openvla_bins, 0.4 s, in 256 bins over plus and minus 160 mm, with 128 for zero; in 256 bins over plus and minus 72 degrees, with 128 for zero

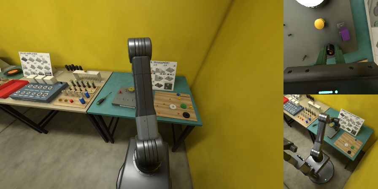R 17 -20 938, 0 72 69, 44 -62 65, 19. Base. Head 8 43. Camera 1527, 0 -72 -69

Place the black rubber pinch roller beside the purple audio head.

128 128 128 128 128 128 78 128 128 128 128 128
